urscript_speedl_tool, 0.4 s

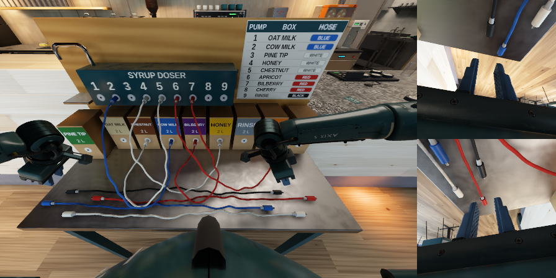R 249 397 261, 50 86 -2, 2 1 100, 26. L -505 394 258, -51 86 2, -2 1 -100, 26. Base. Head 0 41. Camera 1303, 0 66 75, 100 0 0

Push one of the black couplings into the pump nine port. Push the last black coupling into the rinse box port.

speedl(in_tool([0.058, -0.001, 0.108, 0.00, 0.00, 0.00]), a=5) # right
rq_move(194) # right
speedl(in_tool([0.068, 0.000, 0.105, 0.00, 0.00, 0.00]), a=5) # left
rq_move(194) # left
set_base([0.000, -0.001, 0.000])
set_head([0.00, 0.00])
